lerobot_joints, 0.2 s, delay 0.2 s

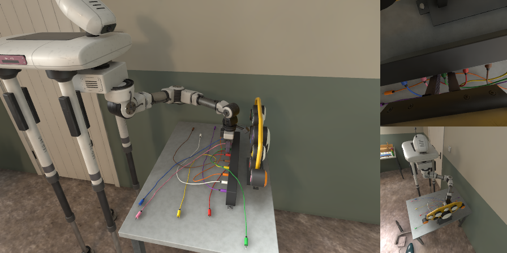R joints -68 80 91 102 -81 -92 -34, 723 145 802, -1 0 -100, 0 -100 0, 18. Torso joints 605. Base. Camera 764 -854 1517, -21 84 -50, 98 22 -3
{"j1.pos": -68.2, "j2.pos": 80.2, "j3.pos": 90.7, "j4.pos": 101.8, "j5.pos": -80.6, "j6.pos": -91.6, "j7.pos": -33.6, "grip.pos": 16, "t1.pos": 604.8, "forward.pos": 0.0, "left.pos": 0.0, "turn_left.pos": 0.0}

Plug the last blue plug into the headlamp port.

{"j1.pos": -68.4, "j2.pos": 80.1, "j3.pos": 90.7, "j4.pos": 102.1, "j5.pos": -80.3, "j6.pos": -91.3, "j7.pos": -33.6, "grip.pos": 20, "t1.pos": 604.9, "forward.pos": -0.2, "left.pos": 0.0, "turn_left.pos": 0.0}
